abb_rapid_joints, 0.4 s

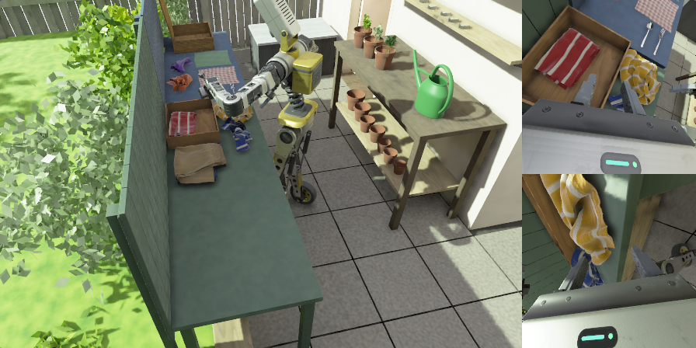R joints 18 64 -74 126 17 -19 112, 295 -100 852, 39 68 -62, -31 -53 -79, 78. L joints 65 87 -71 129 84 -41 7, 424 249 1057, 54 -45 -71, -59 -80 6, 45. Torso joints 482. Base. Camera -727 1748 2112, 36 -65 -66, -89 -46 -3
T_ROB_R: MoveAbsJ [18.5,64.1,-73.6,125.7,17.1,-18.7,112.4], vmax, fine, tool0;
T_ROB_R: g_MoveTo 78.2;
T_ROB_L: MoveAbsJ [65.1,87.3,-71.4,128.6,83.7,-40.7,7.0], vmax, fine, tool0;
T_ROB_L: g_MoveTo 45.1;
Set_torso [481.6];
Set_base [0.0,0.0,0.0];

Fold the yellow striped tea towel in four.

T_ROB_R: MoveAbsJ [16.0,61.6,-71.6,124.2,14.6,-19.9,113.7], vmax, fine, tool0;
Set_base [-0.1,0.0,0.0];
